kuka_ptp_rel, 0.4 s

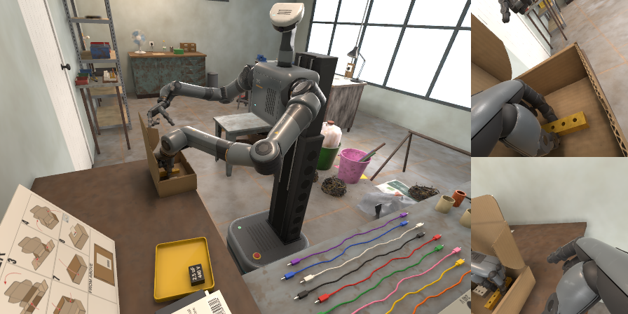R joints 6 55 0 110 94 -58 24, 554 -251 150, -11 76 -64, 99 13 -1, 69, tips 16 -13 122, 29 101 125, 6 43 75, -13 40 67. L joints 51 37 -60 94 68 -52 -10, 575 -25 25, 0 -1 -100, -35 94 -1, 2, tips 16 -35 123, 25 -63 125, 6 -45 63, -14 -43 57. Torso joints 652. Base. Camera 687 891 614, -38 -78 -49, -91 41 4

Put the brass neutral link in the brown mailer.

R: PTP_REL {A1 0.10, A2 -0.02, A3 -0.03, A4 -0.16, A5 0.06, A6 -0.05, A7 -0.07}
L: PTP_REL {A1 -0.29, A2 -0.41, A3 -0.28, A4 -0.73, A5 -0.19, A6 0.47, A7 -0.43}
L: GRIP(0.0)
